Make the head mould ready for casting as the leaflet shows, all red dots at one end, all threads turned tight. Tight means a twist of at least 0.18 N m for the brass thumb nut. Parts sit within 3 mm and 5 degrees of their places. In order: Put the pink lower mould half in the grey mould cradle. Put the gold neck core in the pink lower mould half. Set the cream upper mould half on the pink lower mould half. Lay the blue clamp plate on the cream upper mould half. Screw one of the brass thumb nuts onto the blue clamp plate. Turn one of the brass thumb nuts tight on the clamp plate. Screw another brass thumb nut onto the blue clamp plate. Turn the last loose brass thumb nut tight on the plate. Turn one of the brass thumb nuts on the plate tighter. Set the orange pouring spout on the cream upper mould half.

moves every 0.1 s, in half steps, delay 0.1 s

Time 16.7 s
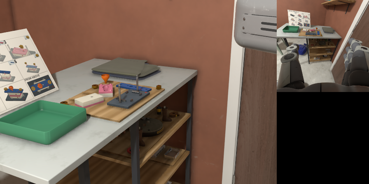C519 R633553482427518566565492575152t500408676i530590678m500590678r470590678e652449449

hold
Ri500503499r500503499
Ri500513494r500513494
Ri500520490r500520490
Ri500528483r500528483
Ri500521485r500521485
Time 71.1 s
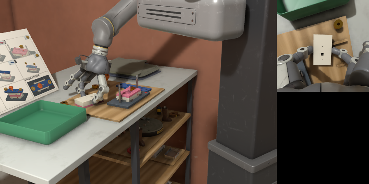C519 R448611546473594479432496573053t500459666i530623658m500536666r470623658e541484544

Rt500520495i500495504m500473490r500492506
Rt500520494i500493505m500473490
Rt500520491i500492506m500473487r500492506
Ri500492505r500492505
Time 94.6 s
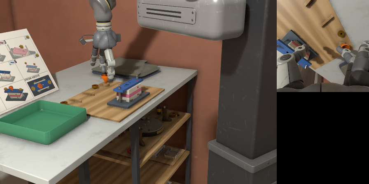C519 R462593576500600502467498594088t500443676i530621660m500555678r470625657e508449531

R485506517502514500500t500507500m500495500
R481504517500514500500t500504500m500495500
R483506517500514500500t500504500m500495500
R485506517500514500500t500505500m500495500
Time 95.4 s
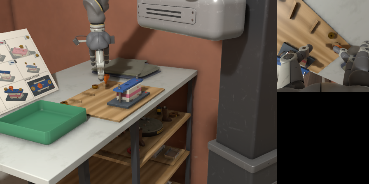C519 R455596583500600503489497599065t500455676i530621660m500543678r470625657e502457531

R485506517500514500500t500505500m500495500
R483506517502514500500t500505500i500503497m500495500
R483506515502514500500t500505500m500495500
R485506517500514500500t500505500m500495500
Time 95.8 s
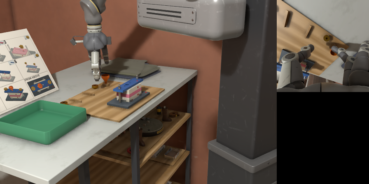C519 R451597587500600503500497600054t500460676i530621660m500538678r470625657e499462531

R485508519500514500500t500506500m500495500
R487518515500510500500t500506500m500495500
R488522509502508500500t500503499
R494522504t500506498i500502498m500491498r500498502
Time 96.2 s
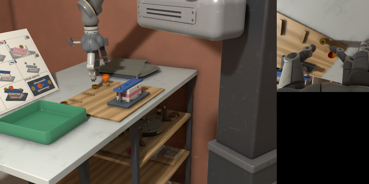C519 R448600590501600502509498600042t500466676i530621660m500532678r470625657e497468531

R500518502t500503499i500504497m500497499r500499500
R502512500500500502500t500500501i500505496m500501500
Rm500503501r500501498
Rt500499501r500503497
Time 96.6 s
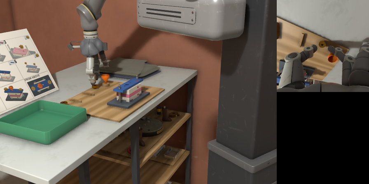C519 R448603591500600503511497599037t500469676i530624658m500529677r470620661e497471531

Rr500503497
hold
Rr500503497
Rr500506494
hold
R500502500
R500514500
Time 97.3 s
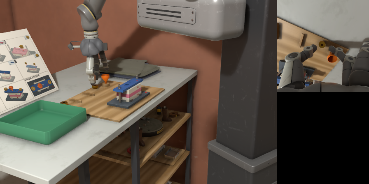C519 R448603591500600503511497599039t500468676i530623658m500530678r470619662e497471531

R500528500
R500534500
R500528500
R500516500
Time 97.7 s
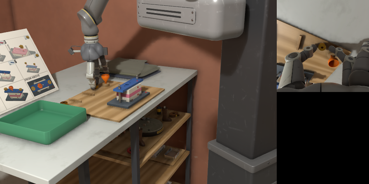C519 R448610591500600503511497599039t500468676i530623658m500530678r470619662e496476531

hold
hold
Rt500504500m500497500
Rt500505500m500496500
Rt500505500m500496500
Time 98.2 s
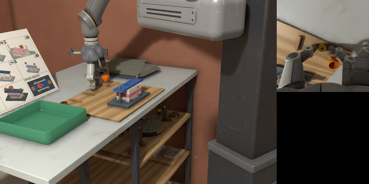C519 R448610591500600503510497599036t500469676i530623658m500528678r470619662e496477531

Rt500505500m500496500
Rt500505500m500496500
Rt500505500m500496501
Rt500506500m500496501
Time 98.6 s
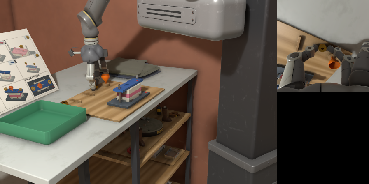C519 R448610591500600503510497599027t500473676i530623658m500524678r470619662e496477531

Rt500501500m500499500
Rt500507498i500499500m500489496r500504496
Rt500514495i500496503m500479491r500501499
Rt500520492i500493506m500471487r500497503
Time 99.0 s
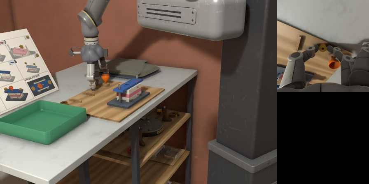C519 R448610591500600503510497599023t500475676i530621660m500521678r470618662e496477531

Ri500493505m500473488r500495504
Rt500520492i500495504m500473488r500494504
Ri500495503r500494504
Rt500519493i500494504r500495504
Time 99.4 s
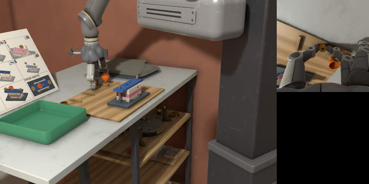C519 R448610591500600503511497599021t500477675i530612667m500520677r470612668e496477531

R502500500r500493504
R502492500i500494504
R502480500500494500500
R504466500500482500500m500472488r500495502
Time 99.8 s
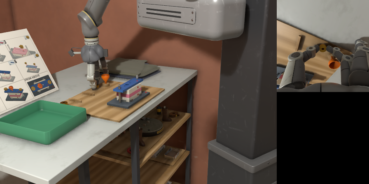C519 R448609591500600503510497599020t500477675i530605672m500521677r470604672e496475531

R510462495500466500500i500499500r500495503e520460507
R521468489500448500500r500495503e535456512
R533474482500434500500r500495502
R543478479500424498500i500497501r500498501
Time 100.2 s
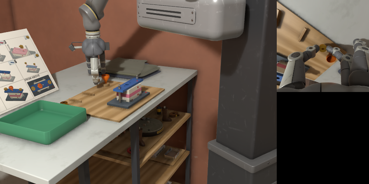C519 R452602589499600503479497598020t500477675i530603673m500521677r470599675e503465533

R545478477500418498500i500496502r500499500
R545480477498418500500i500495502r500498500
R547480477498418500500i500495502r500498500
R547480477498418500500
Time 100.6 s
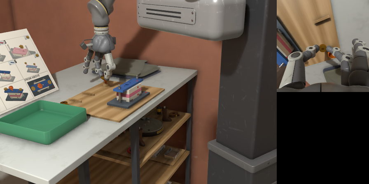C519 R461597584498600503426496567020t500477675i530598675m500521677r470595676e514456536

R545480477498418498500i500497501
R545480477500416498500e559478509
R547480477500416500500e562478506
R547480477498418500500e558478503
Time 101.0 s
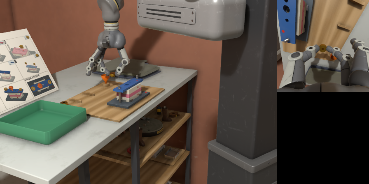C519 R471593579497600501400497509020t500477675i530595676m500521677r470595676e527450537

R547480477498418498500e554480501
R545480477500418498500
R545480477500418500500
R545480477498418500500
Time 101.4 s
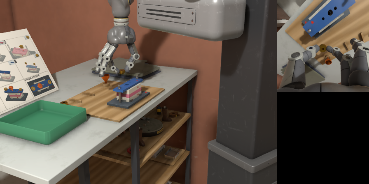C519 R481588574497600499415497448020t500477675i530595676m500521677r470595676e539445537

R545480479498418498500
R543484479500422498500
R537486482500432500500
R529494486500450500500
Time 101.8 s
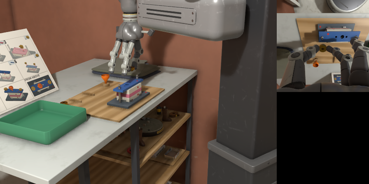C519 R491585569499600498460498408020t500477675i530595676m500521677r470595676e548441535

R517504491500468500500
R506512494498484500500
R502516498
hold
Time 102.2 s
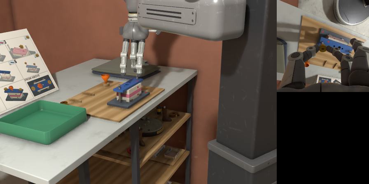C519 R494586567499600497480497402020t500477675i530595676m500521677r470595676e550442536

hold
R500500500
hold
hold
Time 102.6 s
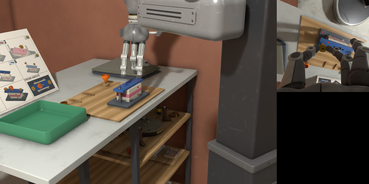C519 R495587567499600497480497402020t500477675i530595676m500521677r470595676e550442536

hold
R500506500502500500500
R500514502
R500518500e504516508
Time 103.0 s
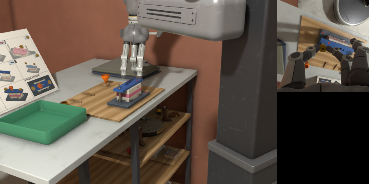C519 R495588568499600498480498402020t500477675i530595676m500521677r470595676e549443536

R500518500e504518508
R502518500e498510504
R500516500
hold
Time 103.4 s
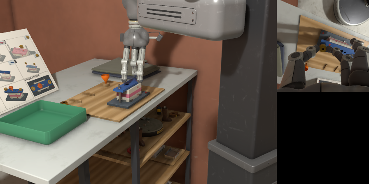C519 R495592568499600498480498402020t500477675i530595676m500521677r470595676e549446538

hold
hold
hold
hold
R500504498500544502500e461478492
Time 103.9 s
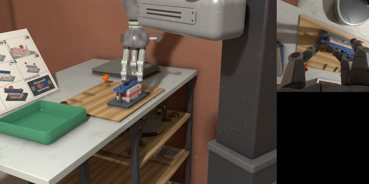C519 R495592568499600498480498402020t500477675i530595676m500521677r470595676e549446538

R500504498500586502500e439466486
R500502498500602500500
R500502498500604500500
R500504498500606500500
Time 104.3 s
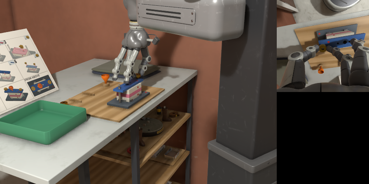C519 R495592568497600499421497439020t500477675i530595676m500521677r470595676e538440535

R500504498500608500500
R500502496498610500500
R500502496498610500500
R500504498500608500500
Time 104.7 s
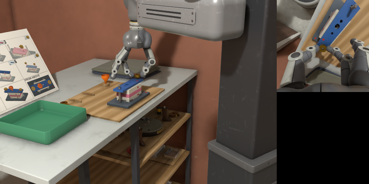C519 R495592568497600501401497516020t500477675i530595676m500521677r470595676e529436532

R500504496500608500500
R500502496500608500500
R500504498498610500500
R500504498498610500500
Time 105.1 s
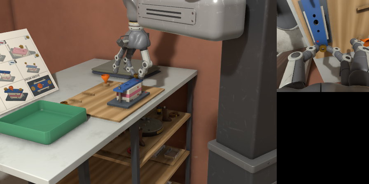C519 R494592568499600503445497583020t500477675i530595676m500521677r470595676e518435528

R500504496500608500500
R500504498500608500500
R500504498500608500500
R500504498500610500500
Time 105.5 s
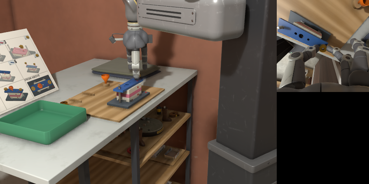C519 R494592568501600503524497597020t500477675i530595676m500521677r470595676e508435524

R500504498498610500500
R500504498498608500500
R500504498500608500500
R500504498500610500500e461514484
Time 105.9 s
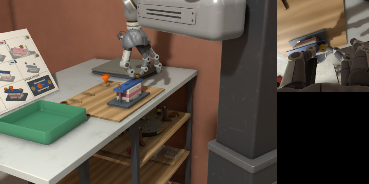C519 R494592568502600502588497548020t500477675i530595676m500521677r470595676e498437519

R500504498500608500500
R500504498500608500500
R500504498500606500500
R500504498500572502500
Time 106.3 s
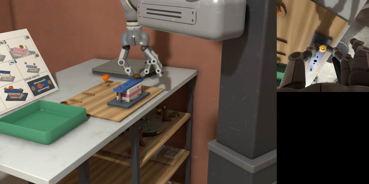C519 R494592568503600499595497469020t500477675i530595676m500521677r470595676e489440515

R500502498500528502500
hold
R498504498
Rt500515494m500476490
